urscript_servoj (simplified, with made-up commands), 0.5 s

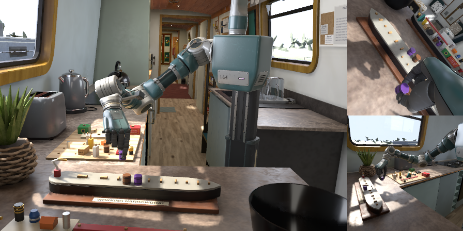R joints 42 30 -30 85 66 -76 -33, 603 -112 88, 1 4 -100, 52 85 4, 8, tips 15 31 124, 15 63 125, 7 45 63, -10 42 56, -22 42 51. Torso joints 811. Base. Camera 1281 546 419, -80 -56 -21, -57 82 4
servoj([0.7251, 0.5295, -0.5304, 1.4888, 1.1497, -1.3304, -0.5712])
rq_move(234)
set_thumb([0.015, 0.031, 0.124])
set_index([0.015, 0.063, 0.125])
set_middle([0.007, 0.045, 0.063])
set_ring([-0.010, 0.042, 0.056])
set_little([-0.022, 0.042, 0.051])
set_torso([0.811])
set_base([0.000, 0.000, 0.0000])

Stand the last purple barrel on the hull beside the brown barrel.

servoj([0.8855, 0.3072, -0.6235, 1.2063, 1.0696, -1.2713, -0.6164])
rq_move(255)
set_thumb([0.016, 0.042, 0.121])
set_index([0.017, 0.052, 0.122])
set_little([-0.022, 0.041, 0.051])
set_base([0.000, 0.000, -0.0001])
